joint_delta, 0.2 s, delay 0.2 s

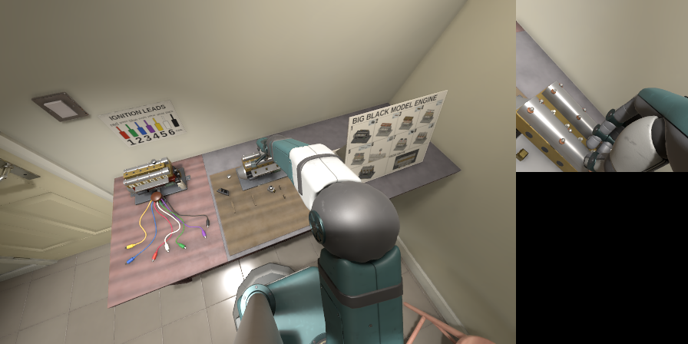R joints -82 42 90 11 -10, 141 652 1063, 11 0 -99, 0 100 0, 3, tips 16 38 124, 23 56 125, 6 56 125. Torso joints 774. Base. Head 71 60. Camera -38 236 1709, 17 47 -87, 94 -33 0

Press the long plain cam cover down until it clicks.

R500512499489500501t499499501i500500500m500500501 B500500500 E499500
